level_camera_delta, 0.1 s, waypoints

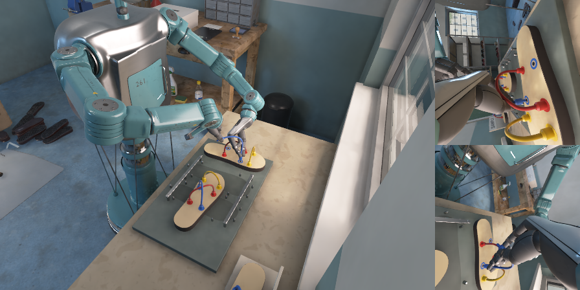R 32 643 786, 41 91 8, -18 0 98, 0, tips 16 37 124, 16 58 126, 6 45 63. L 117 735 801, 25 70 -67, 91 7 42, 0, tips 15 -41 125, 16 -53 126, 7 -45 63. Base. Camera 817, 2 65 76, 100 -3 0

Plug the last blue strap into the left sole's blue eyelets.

R500500500500500500500t501508497i501492497m500500501 L500507500500500501501t501487496i502512495m500500500 B500499500
